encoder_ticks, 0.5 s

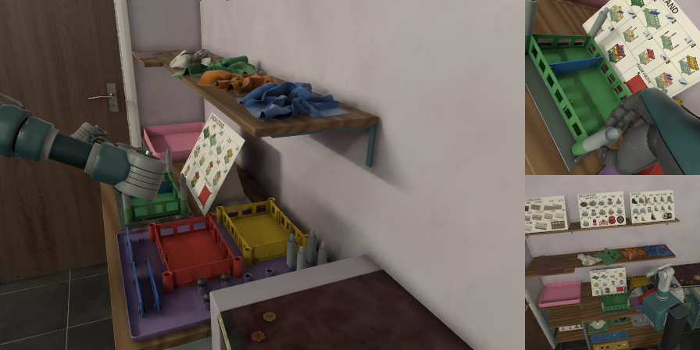R joints 62 33 -88 127 25 -88 83, 432 15 138, 2 1 -100, 99 16 2, 27, tips 15 26 124, 20 69 126, 4 68 126, -13 63 121, -28 64 109. Torso joints 745. Base. Camera -66 -1144 679, 64 67 -38, 73 -69 1
2749,2428,1044,3488,2331,1049,2993,27,15,26,124,20,69,126,4,68,126,-13,63,121,-28,64,109,745,0,0,2048

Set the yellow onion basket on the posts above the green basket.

2781,2491,1082,3522,2377,1051,2973,32,15,23,125,21,71,125,4,70,126,-13,70,121,-28,72,109,746,0,0,2048
